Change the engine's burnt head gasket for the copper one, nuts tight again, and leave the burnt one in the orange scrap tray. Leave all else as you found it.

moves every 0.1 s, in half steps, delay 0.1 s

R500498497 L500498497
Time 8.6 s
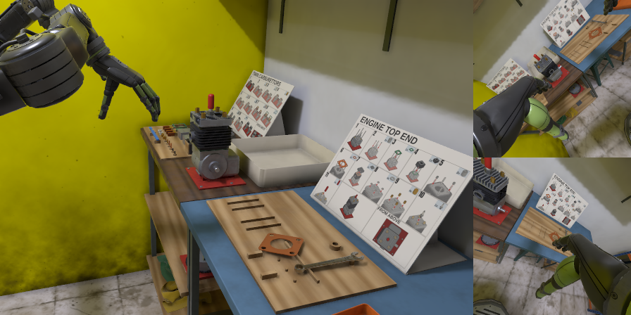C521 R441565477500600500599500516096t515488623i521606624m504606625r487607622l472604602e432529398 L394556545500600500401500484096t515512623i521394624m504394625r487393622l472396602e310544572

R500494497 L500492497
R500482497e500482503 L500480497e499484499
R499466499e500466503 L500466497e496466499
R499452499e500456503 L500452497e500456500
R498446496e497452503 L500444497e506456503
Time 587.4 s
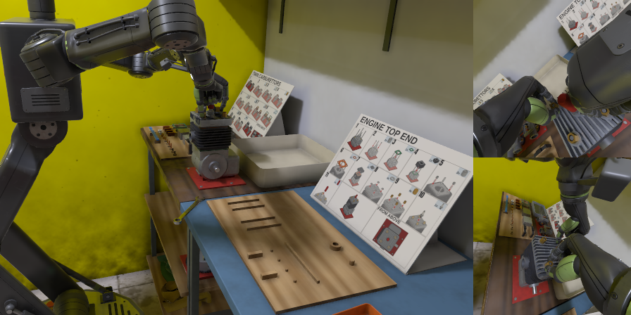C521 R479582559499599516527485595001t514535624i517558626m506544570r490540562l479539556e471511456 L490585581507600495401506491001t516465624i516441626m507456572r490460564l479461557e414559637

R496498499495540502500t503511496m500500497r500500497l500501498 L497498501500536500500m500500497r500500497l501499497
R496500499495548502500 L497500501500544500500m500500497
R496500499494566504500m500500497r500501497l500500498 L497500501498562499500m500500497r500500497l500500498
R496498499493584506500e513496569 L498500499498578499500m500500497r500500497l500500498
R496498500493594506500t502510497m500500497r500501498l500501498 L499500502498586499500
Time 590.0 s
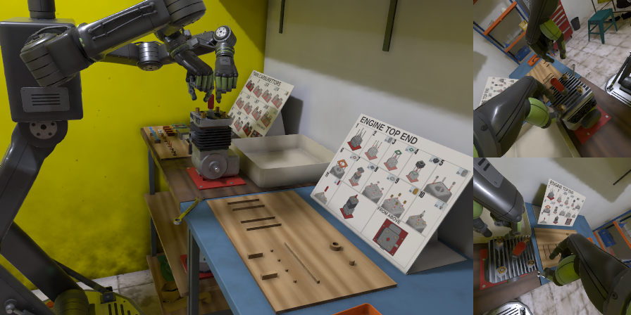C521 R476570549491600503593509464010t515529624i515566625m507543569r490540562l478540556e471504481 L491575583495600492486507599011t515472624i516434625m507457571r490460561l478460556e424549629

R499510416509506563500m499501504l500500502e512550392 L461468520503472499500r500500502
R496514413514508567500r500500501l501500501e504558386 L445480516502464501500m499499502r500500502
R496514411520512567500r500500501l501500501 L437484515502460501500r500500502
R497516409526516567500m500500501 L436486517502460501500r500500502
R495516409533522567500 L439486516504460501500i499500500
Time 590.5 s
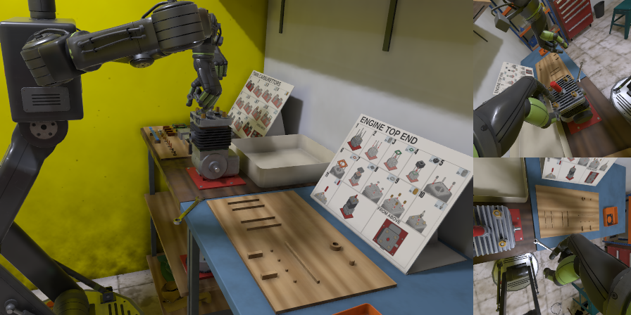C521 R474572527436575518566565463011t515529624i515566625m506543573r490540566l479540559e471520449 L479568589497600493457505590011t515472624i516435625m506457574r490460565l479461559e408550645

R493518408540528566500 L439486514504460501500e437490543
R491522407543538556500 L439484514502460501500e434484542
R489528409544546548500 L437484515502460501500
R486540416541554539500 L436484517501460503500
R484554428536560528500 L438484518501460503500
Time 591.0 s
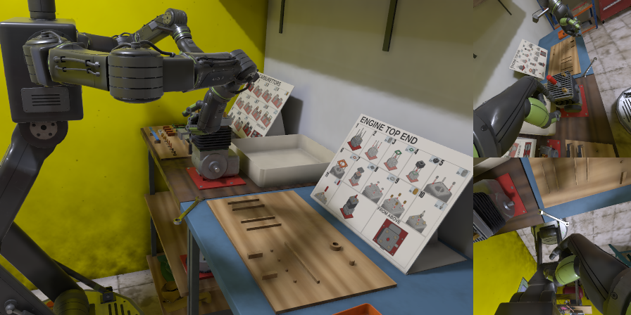C521 R472577504424517563511598486011t515529624i515566625m506543574r490540566l479539559e450537418 L462564593499600495426503567011t515472624i515434625m506457574r490460566l479461559e389546655

R484568445528564517500 L440486518504460501500
R486578463518566509500 L440486518504460501500
R486582480508564503500 L440486518502462501500
R490582492501560498500 L442486519501462503500
R492578499495552496500 L449488517501464503500
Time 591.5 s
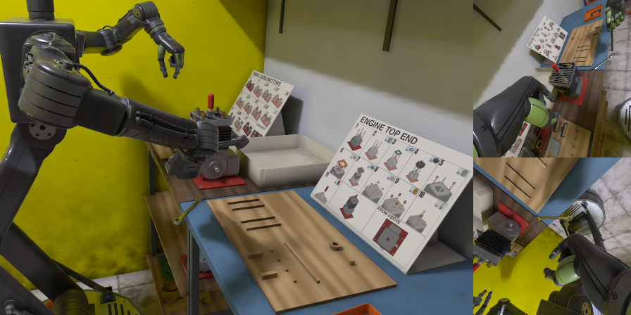C521 R471596494473494596497600505011t515529624i515566625m506543574r490540566l479539559e428539405 L446561598500600498406501535011t515472624i515434625m506457574r490460566l479461559e375541660

R491572501491544495500 L456490516504470501500
R494558500493526495500 L464492510504476501500
R498542499496510499500 L472492507502482501500
R500524500 L483494505500490500500
R499508502
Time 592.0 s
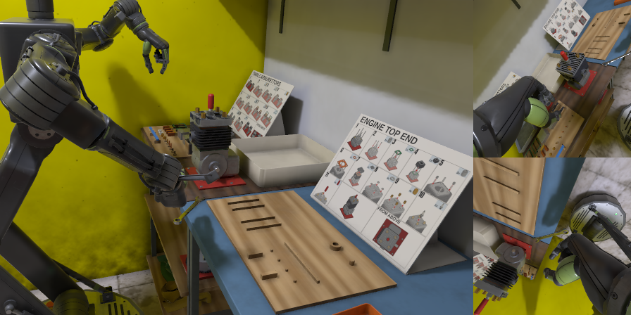C521 R471613493500498600500600502011t515529624i515566625m506543574r490540566l479539559e428539405 L436558601500600500401500512011t515472624i515434625m506457574r490460566l479461559e369538661

hold
hold
hold
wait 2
R499496502
hold
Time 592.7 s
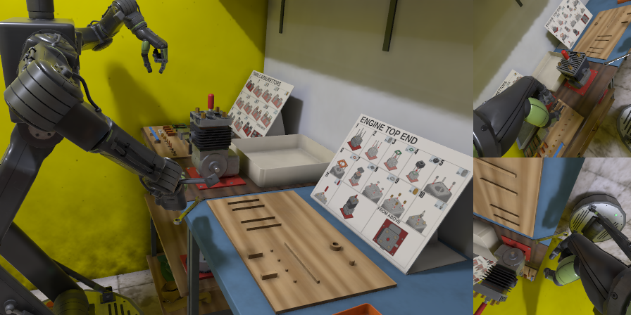C521 R471613494500499600500600501011t515529624i515566625m506543574r490540566l479539559e428540405 L436558601500600499401500511011t515472624i515434625m506457574r490460566l479461559e369538661

hold
hold
B500500496
B502502482
B504504464
B506506452
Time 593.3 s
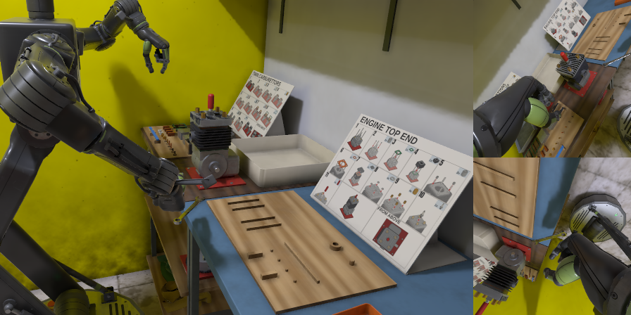C521 R470613489506499600500600501011t515529624i515566625m506543574r490540566l479539559e422540403 L440558598500600499401500517011t515472624i515434625m506457574r490460566l479461559e377538662

B506506450
B505505457
B503503473
L496498499
hold
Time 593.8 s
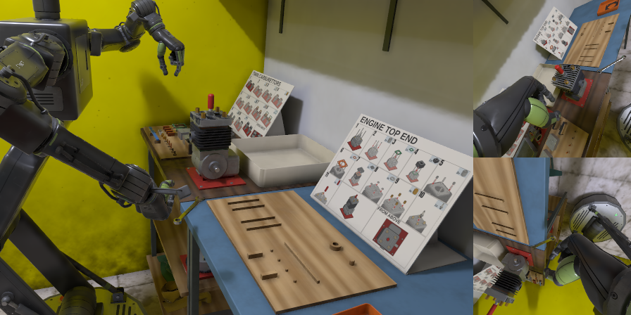C521 R466613480518499598500600501011t515529624i515566625m506543574r490540566l479539559e407540401 L450558592500600499404500529011t515472624i515434625m506457574r490460566l479461559e395538663

hold
hold
hold
hold
R500522502
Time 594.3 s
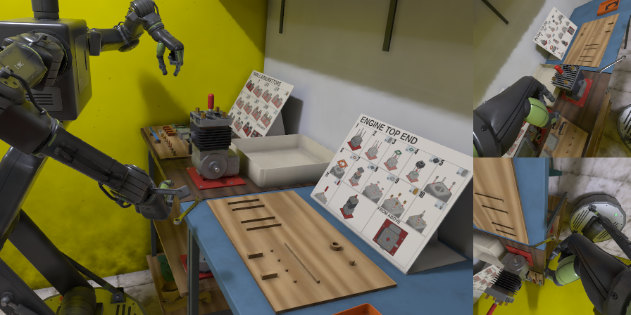C521 R466613480518499598500600501011t515529624i515566625m506543574r490540566l479539559e407540401 L450558592500600499404500529011t515472624i515434625m506457574r490460566l479461559e395538663

R500544500
R498550500
R500544500
R500542500
R500548502
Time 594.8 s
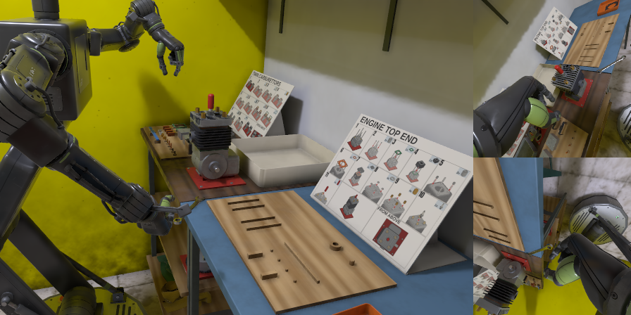C521 R467626480518498598501600501011t515529624i515566625m506543574r490540566l479539559e415545403 L450558592500600499404500529011t515472624i515434625m506457574r490460566l479461559e395538663

R498562502
R498564500498500500500
R498556500
R500536502
hold
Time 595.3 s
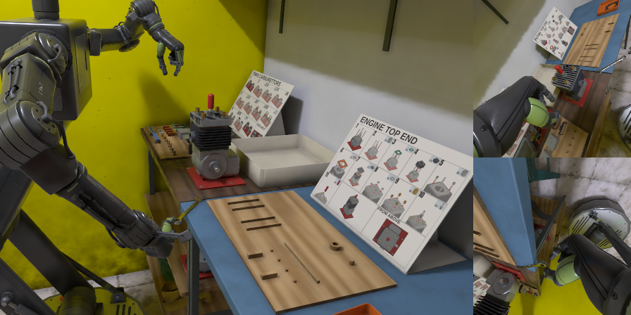C521 R467641480518499598501600501011t515529624i515566625m506543574r490540566l479539559e417558406 L450558592500600499404500529011t515472624i515434625m506457574r490460566l479461559e395538663

R498500500
hold
hold
hold
R499498520e498508502
R502498537e499520506
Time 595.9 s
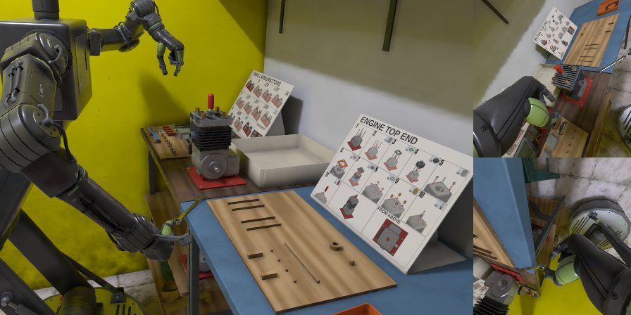C521 R467641482518499598501600501011t515529624i515566625m506543574r490540566l479539559e417558406 L450558592500600499404500529011t515472624i515434625m506457574r490460566l479461559e395538663

R501498539500502500500e501520506
R503498531e501516506
R503498529e503514507
R504498525e505514507
R502498514
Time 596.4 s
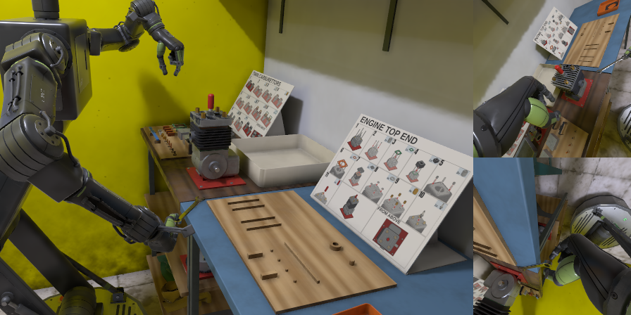C521 R468641490519499598501600501011t515529624i515566625m506543574r490540566l479539559e417563408 L450558592500600499404500529011t515472624i515434625m506457574r490460566l479461559e395538663

hold
hold
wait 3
R498500498
hold
hold
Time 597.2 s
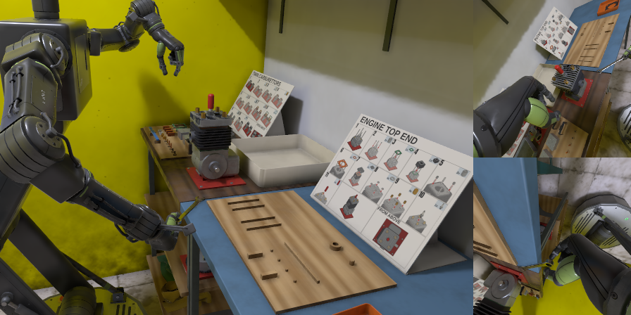C521 R468641491519499598501600501011t515529624i515566625m506543574r490540566l479539559e417563408 L450558592500600499404500529011t515472624i515434625m506457574r490460566l479461559e395538663

hold
Rt500504500i500496500
hold
Ri500496500
Rt500503500i500496500
Ri500496500
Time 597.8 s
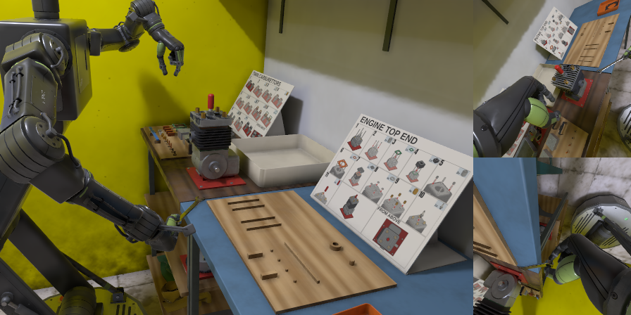C521 R468641491519499598501600501004t515533624i516561625m506543574r490540566l479539559e417563408 L450558592500600499404500529011t515472624i515434625m506457574r490460566l479461559e395538663

Rt500503500i501496500
Rt500503500i501495500
Rt500503500
Rt499503500i500495500
Rt499503500i500495500
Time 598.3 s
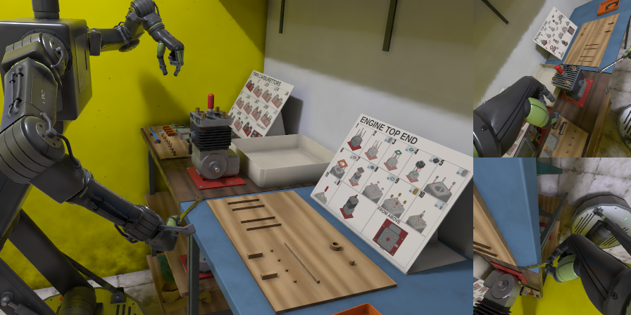C521 R468641491519499598501600501000t515537624i516556626m506543574r490540566l479539559e417563408 L450558592500600499404500529011t515472624i515434625m506457574r490460566l479461559e395538663

Rt500504501i499500500
Rt501510496i502488495m500500499r500500499l500500499
Rt503522490i505475488m500500497r500500497l500500497
Rt505533482i507469481
Ri506473483m500500497r500500497
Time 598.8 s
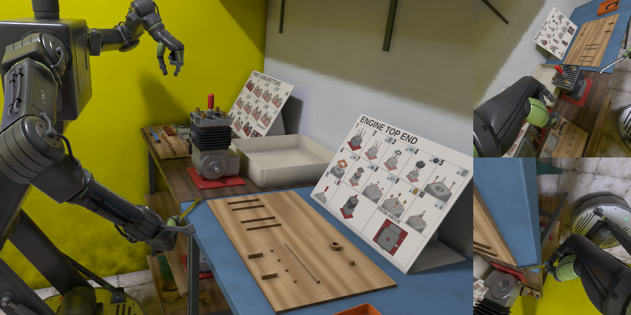C521 R468641491519499598501600501000t515539624i517549624m506543572r490540564l479540557e417563408 L450558592500600499404500529011t515472624i515434625m506457574r490460566l479461559e395538663

Rt505533483i506473484m500500497r500500497l501501498
Rt505530485m500500497l501501498
Rm500500497r500500497l501501498
Rm500500497r500500497l500500498
R498486500
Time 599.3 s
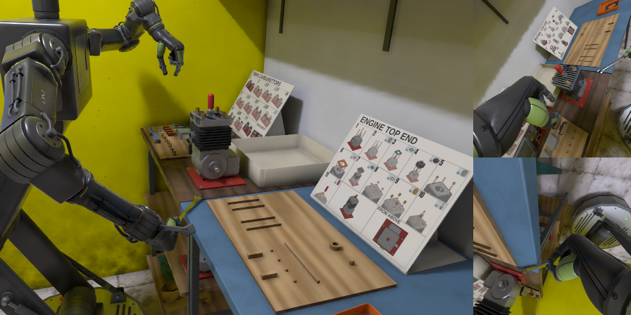C521 R468642491519499598501600500000t515540623i517550624m506544567r490540560l479541554e417563408 L450558592500600499404500529011t515472624i515434625m506457574r490460566l479461559e395538663

R496466499m500500497r500501497l500500498
R493440491
R492418478
R490404474m500501498r500501499l500501499
R489396480
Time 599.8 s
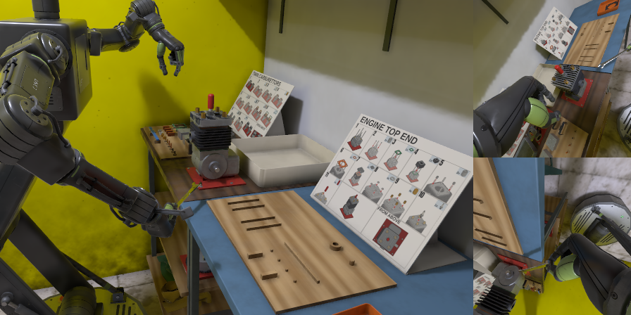C521 R467624487519500598501600500000t515540623i517550624m506544564r490541557l479541552e413549403 L450558592500600499404500529011t515472624i515434625m506457574r490460566l479461559e395538663

R492392488
R497390495r499501499
R498390500
R500392502
R501392504502498500500
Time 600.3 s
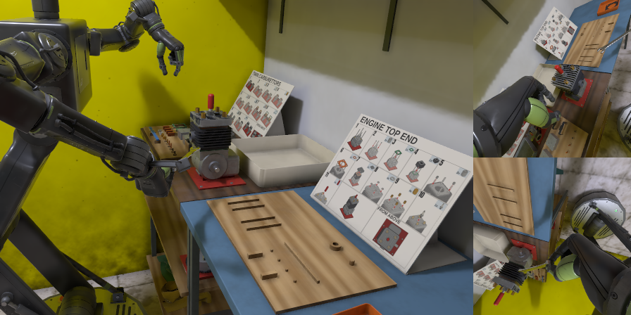C521 R465595485519500598500600500000t515540623i517550624m506545563r490542556l478542551e403529400 L450558592500600499404500529011t515472624i515434625m506457574r490460566l479461559e395538663

R507392507502494500500
R525406523500484498500
R551428543498470498500
R572456555498460500500
R581482559496458499500e633640543
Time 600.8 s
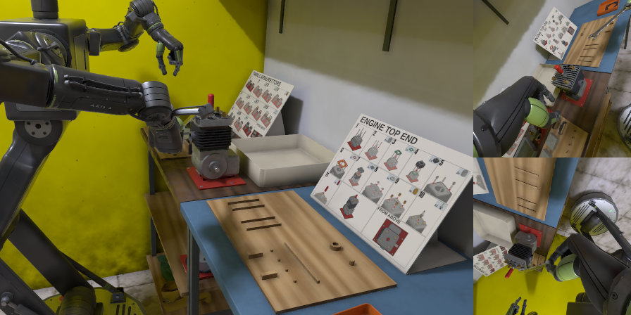C521 R474573493498502600501600498000t515540623i517550624m506545563r490542556l478542551e412540402 L450558592500600499404500529011t515472624i515434625m506457574r490460566l479461559e395538663

R582496563494456499500t506531484r500501500e647608574
R583496571494452499500e653576602
R582498575494452499500e649546623
R578498574494452499500
R567500570494456499500
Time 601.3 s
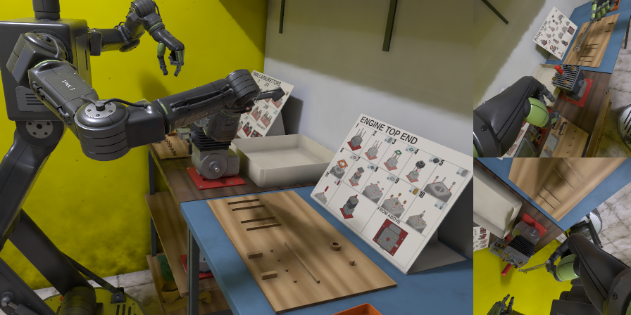C521 R497573510455508589504600493000t515540623i517550624m506545563r490543556l478542551e452558430 L450558592500600499404500529011t515472624i515434625m506457574r490460566l479461559e395538663

R533514554496472499500
R504524537498486500500
R493518515
hold
hold
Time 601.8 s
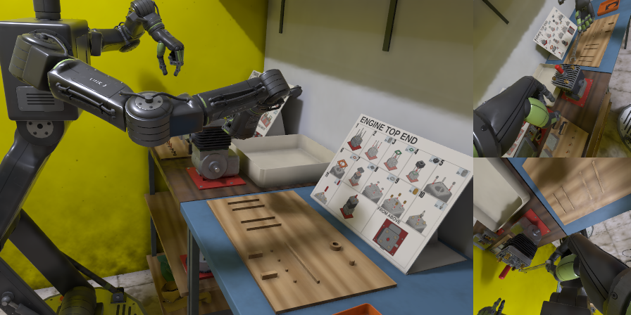C521 R500576519443510581505599491000t515540623i517550624m506545563r490543556l478542551e460558444 L450558592500600499404500529011t515472624i515434625m506457574r490460566l479461559e394538663

hold
hold
R498500500500502500500t507531485i506473485
R493508503493508507500
R491516505488512512500
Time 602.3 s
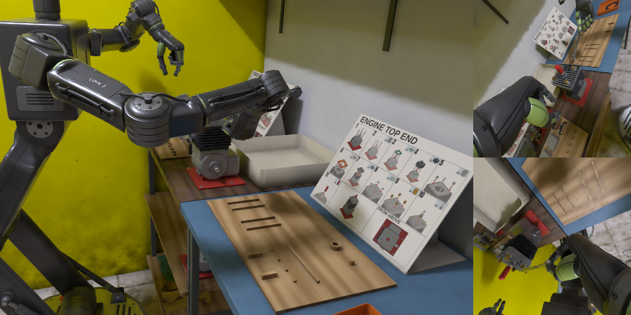C521 R500577520445511583503599489000t515541623i517550625m506545563r490543556l478542551e460558443 L450558592500600499404500529011t515472624i515434625m506457574r490460566l479461559e395538663

R493512503492508509500
R496502499497502504500
hold
R498498500
hold
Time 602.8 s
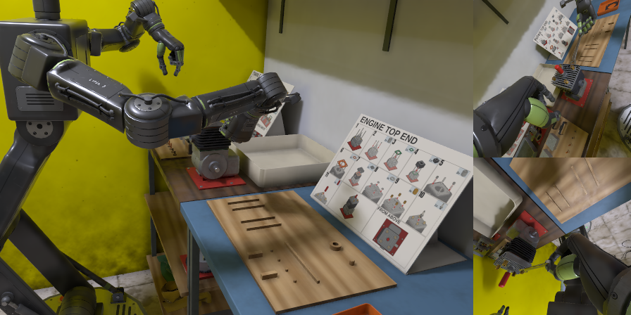C521 R500579520447512584498599485000t515541623i517550625m506545563r490543556l478542551e460559444 L450558592500600499404500529011t515472624i515434625m506457574r490460566l479461559e395538663

R497502506502498502500
R494506511503498505500
R490504512
R488500512
R488498512
